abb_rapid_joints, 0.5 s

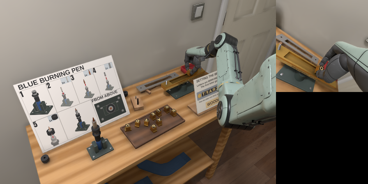R joints 26 28 78 28 -70 -40, 736 -191 941, 15 2 -99, 96 23 15, 5, tips 19 38 148, 22 70 151, 8 54 76, -14 51 68. Torso joints 716. Base. Camera -63 294 1532, 75 -19 -63, -26 -96 -2
MoveAbsJ [25.6,28.0,78.4,28.1,-70.0,-39.9], vmax, fine, tool0;
g_MoveTo 5.1;
Set_thumb [19.4,37.8,148.3];
Set_index [21.8,70.4,150.6];
Set_middle [8.1,53.6,76.2];
Set_ring [-13.7,50.6,67.7];
Set_torso [715.9];
Set_base [0.0,0.0,0.0];

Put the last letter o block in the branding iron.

MoveAbsJ [25.5,27.9,78.2,27.1,-69.9,-39.4], vmax, fine, tool0;
g_MoveTo 0.0;
Set_thumb [22.4,52.8,144.3];
Set_index [24.1,54.8,145.3];
Set_middle [8.1,53.6,76.1];
Set_ring [-13.7,51.6,67.6];
